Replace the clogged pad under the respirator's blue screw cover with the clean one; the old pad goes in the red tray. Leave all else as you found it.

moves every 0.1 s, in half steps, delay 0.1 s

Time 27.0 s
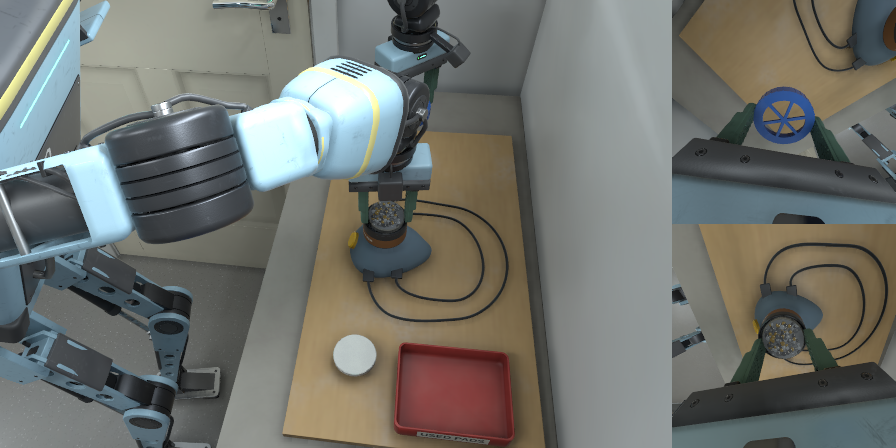C551 R511659380501600500600499500054e465575326 L523648434500600500415500447075e459570470

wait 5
R500480500
R501460494
R511458462
R519472426
R524490405e497490438
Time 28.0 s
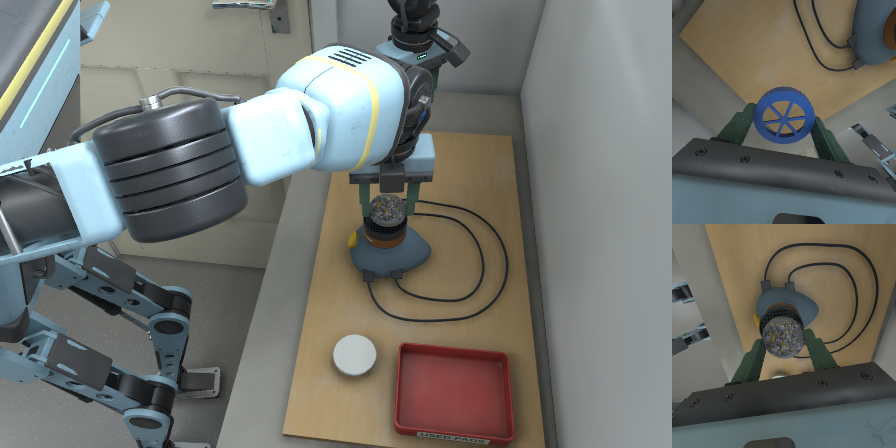C551 R513652375501600499600499500054e464571318 L523648434500600500415500447075e459570470

R527506397e494498434
R527520397
R525534397e498536432
R527538399
R527542399
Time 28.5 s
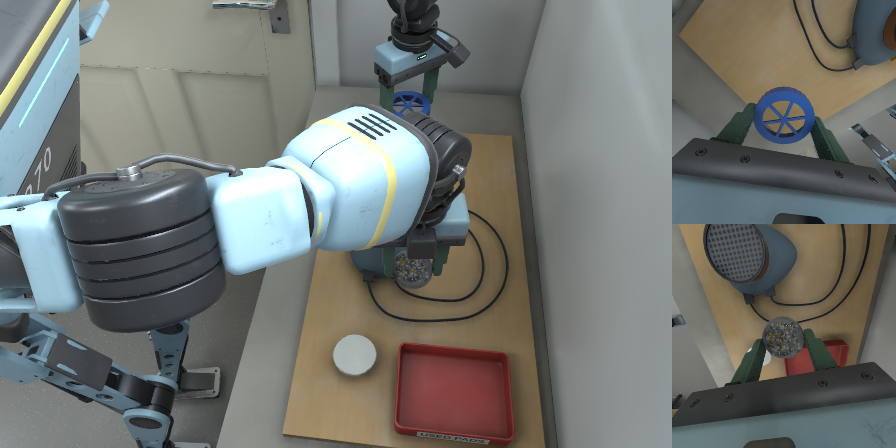C551 R519655350500600500600500500054e463574304 L523648434500600500415500447075e459570470

R525540407
R524538414
R518528433
R513518454
R507508477
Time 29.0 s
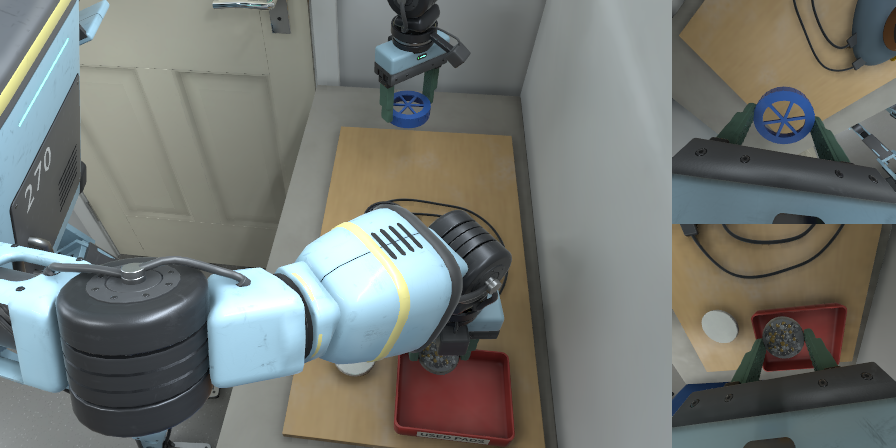C551 R526666325500600500600500500054e461584291 L523648434500600500415500447075e459570470

hold
R500500500
hold
hold
R502516498
R505532495502500500500
